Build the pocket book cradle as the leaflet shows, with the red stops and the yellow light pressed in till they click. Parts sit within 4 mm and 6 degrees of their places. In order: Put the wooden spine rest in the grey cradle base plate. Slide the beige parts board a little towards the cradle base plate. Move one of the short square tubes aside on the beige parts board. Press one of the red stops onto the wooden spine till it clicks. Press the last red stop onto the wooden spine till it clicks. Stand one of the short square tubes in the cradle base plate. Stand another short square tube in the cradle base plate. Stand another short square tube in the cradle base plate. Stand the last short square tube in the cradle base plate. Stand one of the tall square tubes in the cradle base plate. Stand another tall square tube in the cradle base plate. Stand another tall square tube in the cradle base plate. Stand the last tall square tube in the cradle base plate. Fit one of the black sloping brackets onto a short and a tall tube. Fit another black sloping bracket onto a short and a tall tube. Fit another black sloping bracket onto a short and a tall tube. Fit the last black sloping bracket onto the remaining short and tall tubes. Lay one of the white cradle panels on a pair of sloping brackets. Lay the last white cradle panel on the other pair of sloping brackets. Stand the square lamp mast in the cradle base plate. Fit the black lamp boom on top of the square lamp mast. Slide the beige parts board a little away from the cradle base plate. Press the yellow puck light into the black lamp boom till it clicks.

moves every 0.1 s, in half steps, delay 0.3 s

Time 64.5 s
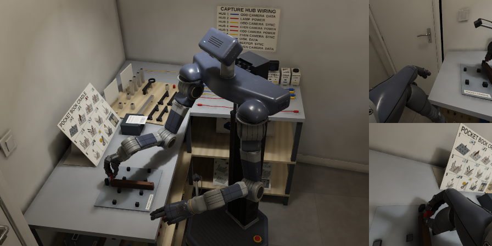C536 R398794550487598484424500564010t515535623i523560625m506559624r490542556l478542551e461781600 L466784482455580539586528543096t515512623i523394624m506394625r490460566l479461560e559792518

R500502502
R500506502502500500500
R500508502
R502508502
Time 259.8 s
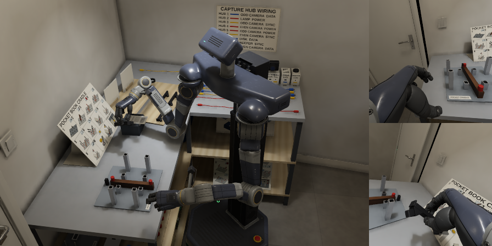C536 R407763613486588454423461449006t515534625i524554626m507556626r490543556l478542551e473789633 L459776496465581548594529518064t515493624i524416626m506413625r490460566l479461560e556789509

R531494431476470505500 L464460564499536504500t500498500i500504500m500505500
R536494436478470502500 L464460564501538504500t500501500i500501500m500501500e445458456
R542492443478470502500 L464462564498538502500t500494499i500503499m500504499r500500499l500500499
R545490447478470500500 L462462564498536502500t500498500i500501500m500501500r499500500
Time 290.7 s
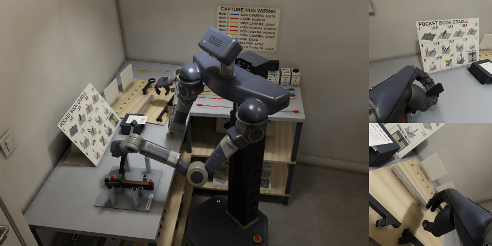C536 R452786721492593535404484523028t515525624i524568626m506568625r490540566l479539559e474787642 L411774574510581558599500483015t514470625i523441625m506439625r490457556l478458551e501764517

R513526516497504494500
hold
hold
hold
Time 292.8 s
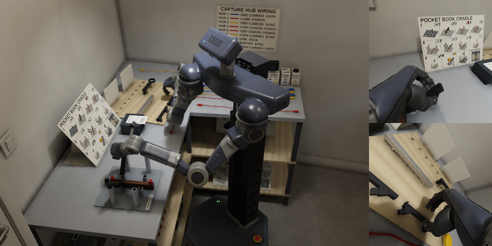C536 R463795734509597524406500533028t515525624i524568626m506568625r490540566l479539559e472783652 L411777574509581558599498487015t514470625i523441625m506439625r490457556l478458551e501765518

hold
hold
R502520500 L504502499
R500538500
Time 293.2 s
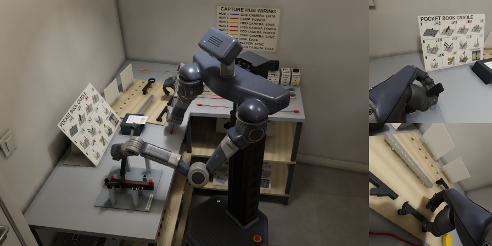C536 R463795734509597524406500533028t515525624i524568626m506568625r490540566l479539559e472783652 L411779574509581558599498487015t515470625i523441625m506439625r490457556l478458551e502766518

R500540500
R502532500
R502526500
R502522498
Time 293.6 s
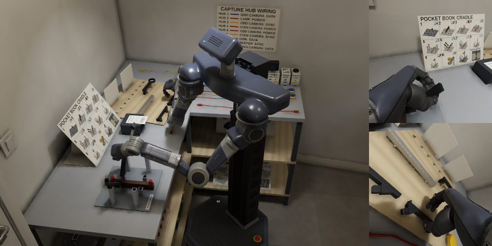C536 R463801734509597524406500533028t515525624i524568626m506568625r490540566l479539559e473784650 L411779574509581558599498487015t515470625i523441625m506439625r490457556l478458551e502766518

R502514498
R502504500
hold
Rt500504500i500495500m500496500
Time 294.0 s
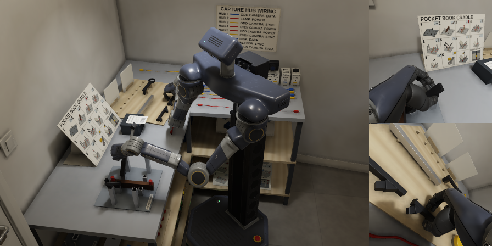C536 R463806734509597524406500533028t515525624i524568626m506568625r490540566l479539559e475786648 L411779574509581558599498487015t515470625i523441625m506439625r490457556l478458551e502766518

Ri500494500m500495500
Rt500504500i500494500m500495500
Rt500504500i500494500m500495500
Ri500494500m500495500
Rt500503500i500494500m500495500
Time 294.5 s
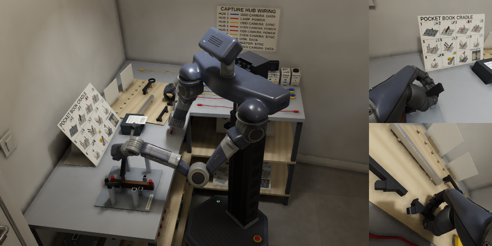C536 R463807734509597524406500533022t515528624i524565626m506565625r490540566l479539559e475786647 L411779574509581558599498487015t515470625i523441625m506439625r490457556l478458551e502766518

Rt500504501i500494500m500495500
Rt500504501i500493500m500495500
Rt499500500i500498499m500494500
Rt500505498i499496498m500498499
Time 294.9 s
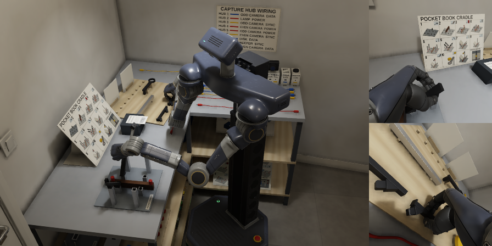C536 R462807734509597524406500533012t515532624i524558626m506559626r490540566l479539559e475786647 L411779574509581558599498487015t515470625i523441625m506439625r490457556l478458551e502766518

Rt501512497i498495498m500497498r500500499l500500499
Rt502518495i498493498m500496497r500500497l500500497
R502496500t502518494i498492497m499494496l501500497
R502488500i498491496r500500497
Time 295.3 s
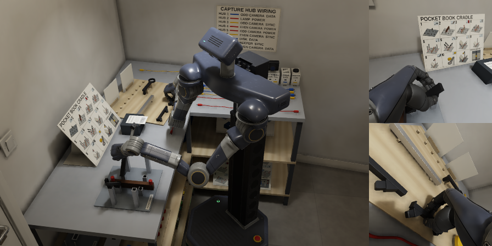C536 R462806734509597524406500533008t515531625i524554626m506555626r490540566l479539559e475786647 L411779574509581558599498487015t515470625i523441625m506439625r490457556l478458551e502766518

R502476500r500500497l501501498
R502464500t502515495m500493497l500500498
R504462499i498491497r500500497l500500498
R504476499r500500497l500500498
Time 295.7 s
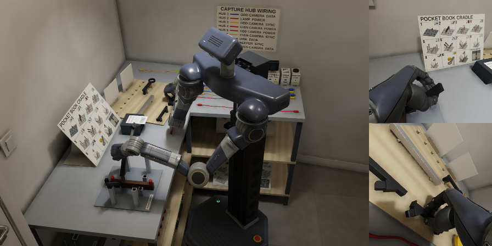C536 R463806734509597524406500533006t515534625i524555626m506556625r490540563l479539556e475786648 L411779574509581558599498487015t515470625i523441625m506439625r490457556l478458551e502766518

R502490500
Rr500501498l500501498
hold
Lt501486496i499509497m500504498
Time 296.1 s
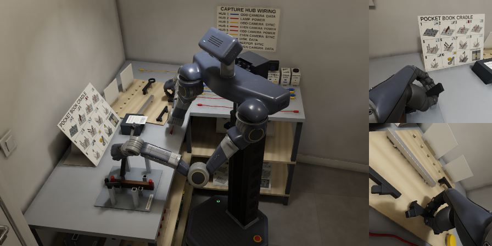C536 R463799734509597524406500533006t515534625i524555626m506556625r491540560l479540554e473784650 L411779574509581558599498487015t515470625i523441625m506439625r490457556l478458551e502766518

Rt502516495r499501499l500501499 Lt500495499i500503499m500502499
Lt500501500i500499500m500499500
Lt500502500i500498500m500498500
Rr500501499 Lt500503500i499497500m500497500
Lt500504500i499496500m500496500
Lt500505500i500492500m500493500r500500503l500501503
Lt500503500r500501503
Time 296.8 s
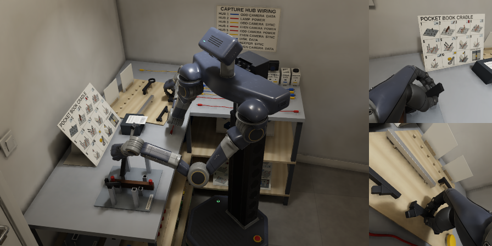C536 R463799734509597524406500533006t515534625i524554626m507556625r490541557l478542551e473784651 L411779574509581558599498487019t515472625i523439625m506438625r490457556l478458551e502766518

Lr500502507l501502506
Lr500501504l501501503
R498496498 L502494500l500500502
R473482485501492504500 L502472500r500500502l500500502
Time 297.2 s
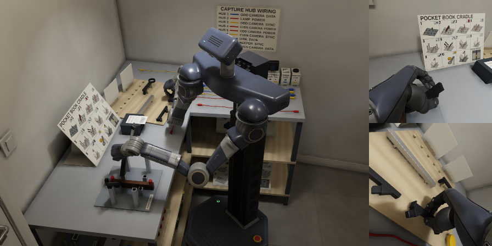C536 R463799734509597524406500533006t515534625i524554626m507556625r490542556l478542551e473784651 L411779574509581558599498487030t514477625i523432625m506431625r490458558l478459553e502766518

R446468472500484508500 L504448499500502502500t501503500i501496500m500496500
R428458463498478511500 L512428489499506506500r500500502
R421454458498476511500 L524420475500510508500r500500502l500500502
R416452457498476511500t503516495r500501499 L539418460499518515500i500499500r500500502
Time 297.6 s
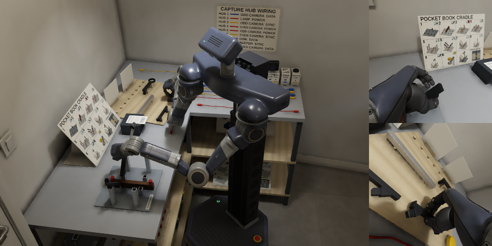C536 R460798732507597524405499531006t515534625i524554626m506556625r490542556l478542551e473784650 L411777574509581558599498487032t514477625i523430625m506430625r490459562l478460556e501765518

R416452455498476511500 L551420449498524519500e510490457
R416450455498476511500 L556424444498526521500r500501501l501500501
R418452455498474511500 L558430440498528523500
R420454454496474511500 L560440440498528523500
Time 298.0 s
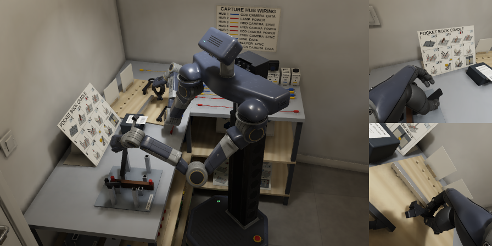C536 R442788724496597524401492514006t515534625i524554626m506556625r490542556l478542551e468782650 L415761569508582557598505479038t515480625i524427625m506426625r490459565l478461559e500762514

R421456450496474513500 L562454439498530523500
R425458441494472513500 L563470437499530525500
R430460434494472511500 L563484435497530525500
R435462427494472511500 L563492437496530523500
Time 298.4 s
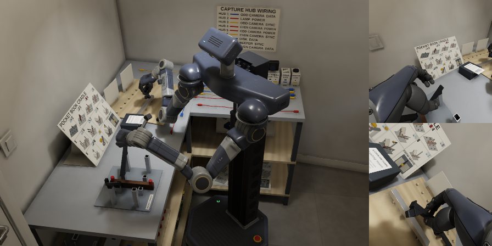C536 R423778714484597520401485496006t515534625i524554626m506556625r490543556l478542551e462779650 L427746556504584554590520461038t515480625i524427625m506426625r490460566l479461560e504761505

R442466420492470512500 L558502444498528521500
R451470414490470510500 L541520470499520516500
R458476408490470510500e478494470 L524536497500512508500
R467482404489470508500 L512528508
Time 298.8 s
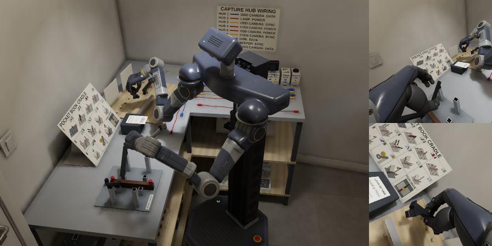C536 R406770700473595512406476476006t515534625i524554626m506556625r490543556l478542551e456776649 L439742542500586551574535442038t515480625i524427625m506426625r490460566l479461560e510764499

R477486401487470509500e498510470
R484490397487470507500e521522482
R490492396487470507500e535528491
R496496397487472507500e540530494
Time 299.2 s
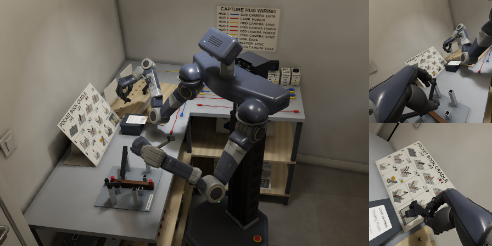C536 R395765680465594498416467457006t515534625i524554626m506556625r490543556l478542551e451775642 L445747539499586551565540435038t515480625i524427625m506426625r490460566l479461560e514768499

R498498394485472505500e534526487
R500500394485472505500e524520475
R500500394485474505500
R500500394487474505500
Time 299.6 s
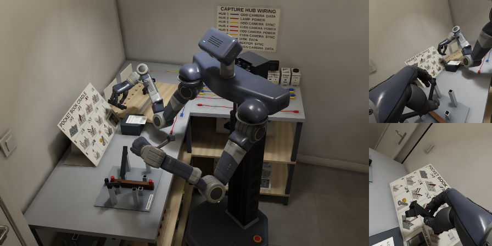C536 R392763656463591481428459443006t515534625i524554626m506556625r490543556l478542551e457780640 L445747539499586551565540435038t515480625i524427625m506426625r490460566l479461560e514768499

R500498394487472505500
R506498395485470505500
R512496396485470505500
R521496398484470503500
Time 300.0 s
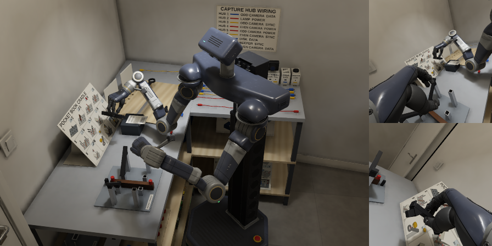C536 R391763632466587465442451435006t515534625i524554626m506556625r490543556l478542551e461784633 L445747539499586551565540435038t515480625i524427625m506426625r490460566l479461560e514768499

R530494401482468501500
R541494407482466501500
R550492413482466499500
R560490419481468498500
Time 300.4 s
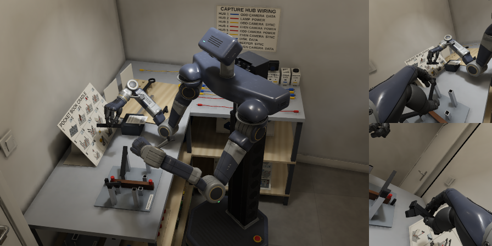C536 R393763609473581448459442430006t515534625i524555626m506556625r490543556l478542551e464786627 L445747539499586551565540435038t515480625i524427625m506426625r490460566l479461560e514768499

R567490426481468498500
R577488434481466498500
R582488439483466495500t504516495
R587488444482468493500
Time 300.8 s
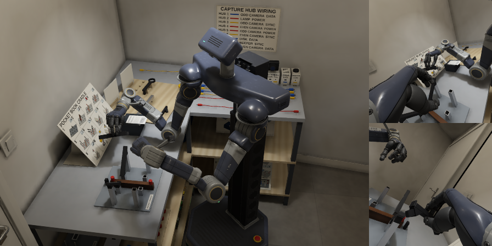C536 R403761589488573433477432430006t515534625i524555626m506556625r490543556l478542551e468788622 L445747539499586551565540435038t515480625i524427625m506426625r490460566l479461560e514768499

R592488450482468493500
R592486452482468493500
R592486452482468493500
R592488452482468493500
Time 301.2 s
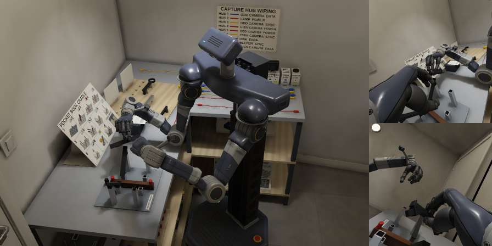C536 R421759574508563423491424436006t516534625i525555626m506556625r490543556l478542551e476791619 L445747539499586551565540435038t515480625i524427625m506426625r490460566l479461560e514768499

R591488454482468493500
R580488460485472495500
R561490470489478496500
R535494483493488497500
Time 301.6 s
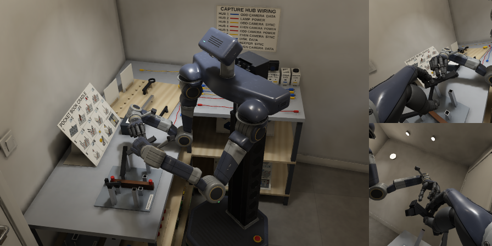C536 R442756563530552420502416446006t516534625i525555626m506556625r490543556l478542551e486793619 L445747539499586551565540435038t515480625i524427625m506426625r490460566l479461560e514768499

hold
hold
hold
L500518510504502497500
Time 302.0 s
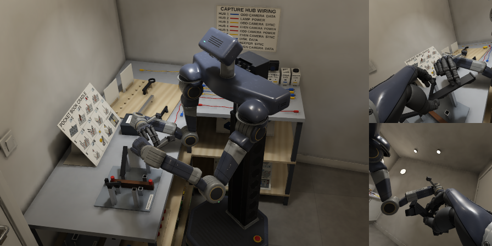C536 R455754556544545422507412453006t516534625i525555626m506556625r490543556l478542551e491794620 L445747539499586551565540435038t515480625i524427625m506426625r490460566l479461560e514768499

L498536521507506495500
Rt502516494m499494497 L498538523
L500530520504502497500
L503524518
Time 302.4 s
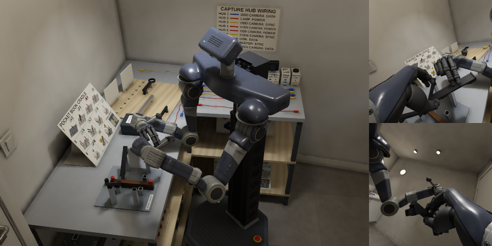C536 R455753556545544422507412454006t516534625i525555626m506556625r490543556l478542551e491794620 L445749540500585552565540435038t515480625i524427625m506426625r490460566l479461560e515769500

L503522514
L503512507500500502500
L503502504
hold
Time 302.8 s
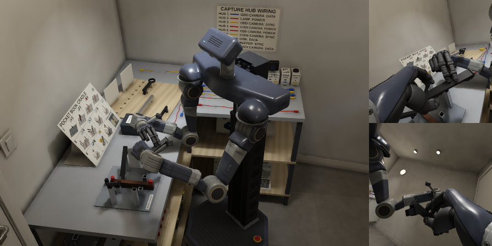C536 R455754556545544422507412454006t516534624i525555626m506556625r490543556l478542551e491794620 L445756544504584555564540435038t515480625i524427625m506426625r490460566l479461560e517773503

Lt500495500i500505500m500504500
Lt500494500
Lt500494500i500505500m500504500
Lt500495500i500506500m500504500
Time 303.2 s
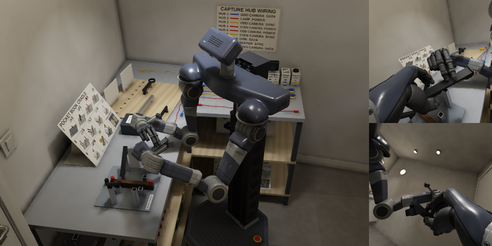C536 R455754556545544422507412454006t516534624i525555626m506556625r490543556l478542551e491794620 L445758545503584555564541435038t515480625i524427625m506426625r490460566l479461560e517774504

Lt500495500i500505500m500504500
Lt500495500i500506500m500504500
Lt500495500i500506500m500504501
Lt500495500i500504500m500504501
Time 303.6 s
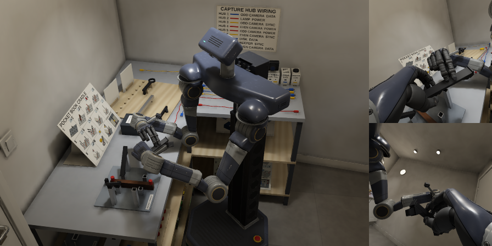C536 R455754556545544422507412454006t516534624i525555626m506556625r490543556l478542551e491794620 L445758545503584555564541435025t515472625i524434626m506432625r490460566l479461560e517774504

Rt501516495i497490496 Lt500500499i500500499m500505500
Lm500506499
Lt500492498i499506499m500503499
Lt501484496i499509498m500504498r500499498l500500498
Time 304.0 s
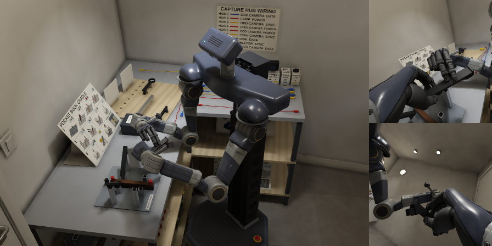C536 R455754556545544422507412454006t516534624i524555626m506556625r490543556l478542551e491794620 L445758545503584555564541435017t515469625i524437626m506436626r490460566l479461560e517774504

Lt502477493i498511497m500506496r500500497
Lt502478493i498512496m499509496r500500497l501500497
Lr500500497
Lr500500497l501500497
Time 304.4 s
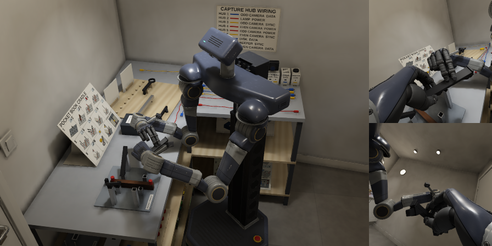C536 R455754556545544422507412454006t515534624i524554626m506555625r490543556l478542551e491794620 L445758545503584555564541435016t515468625i524438626m506438626r490460565l479461559e517774504

Lr500500497
hold
Lr500500497l500500498
Rt501512496i499493497m500496498
Rt500504499i500498499m500499499
Rt500499500i500501500m500501500 Lr500499498l500499498
Rt500498500i500502500m500502500
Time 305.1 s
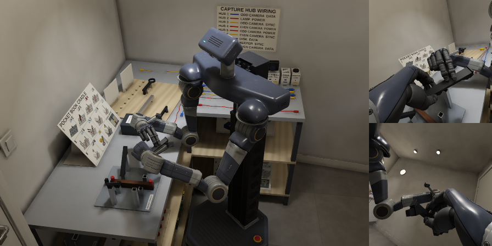C536 R455754556545544422507412454006t515534624i524554626m506555625r490543556l478542551e491794620 L445758545503583555564541435015t515468625i524438626m506438625r490460559l479460554e517774504

Rt500497500i500503500m500503500
Rt500496500i499504500m500505500 Li498513496r499499499l500499499
Rt500495500i499509500m500507500r500499504l501498502
Rr500499503l501497503
Rt500499500r500498507l500498505 Lr500498500
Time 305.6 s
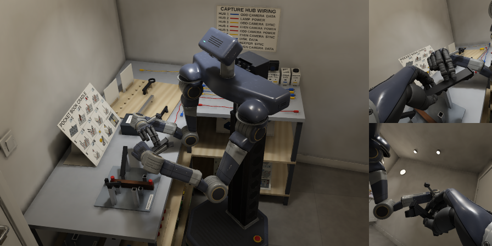C536 R455753556545544422507412454013t515530625i524557626m506558625r490543556l478542551e491794620 L445758545503584555564541435015t515468625i524438626m506438625r491459557l479459552e517774504

Rt500502500r500499504
R501498504
R491490518r500500502l501500502
R481480536t500498499i500503499m500504500
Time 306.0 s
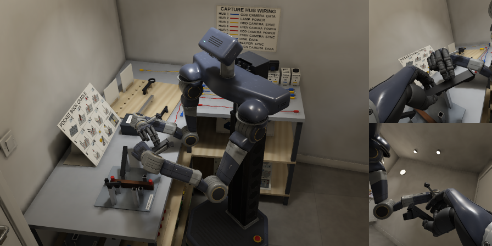C536 R455753556545544422507412454024t515526625i523565626m506564625r490541560l479539554e491794620 L445758545503584555564541435015t514468625i525439626m506438625r490458556l478459551e517774504

R468472555500502500500r500500502
R458468567502506500500t500497500r500500502l500500502
R445478574508516498500
R438490577512526498500r500500502
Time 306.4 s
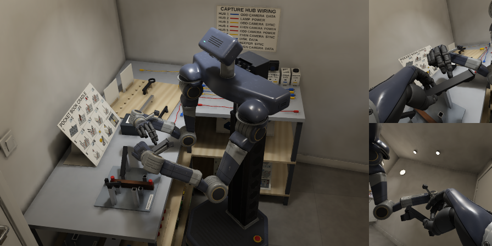C536 R452751562544544422507412454024t515527624i523567625m506566625r490541564l479539558e489793619 L445758545503584555564541435015t514468625i525439626m506438625r490457556l478459551e517774504

R432496578512530498500i500500501
R431496576514532497500 L502500500498500500500t504479493i497513495m500508497r500500499
R431496576514532497500e456486535 L498502492490494502500
R431496576514532497500e462486556 L495502485480486502500
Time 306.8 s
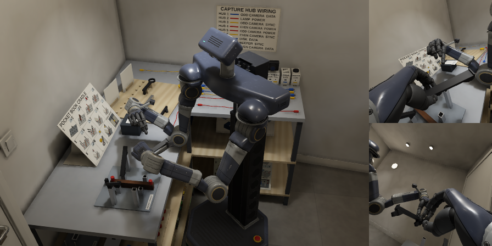C536 R439747578533548419498414448029t515525625i523568625m506568625r490541566l479539559e479792619 L445758545503584555564541435015t514468625i525439626m506438625r490457556l478459551e517774504

R431498576514532499500e469484563 L493504483474482503500
R431498575514532499500e473482562 L492506481472480503500
R433498576514534497500e474480554 L492506479470480504500
R435498576514534497500e479480549 L490506478470480504500
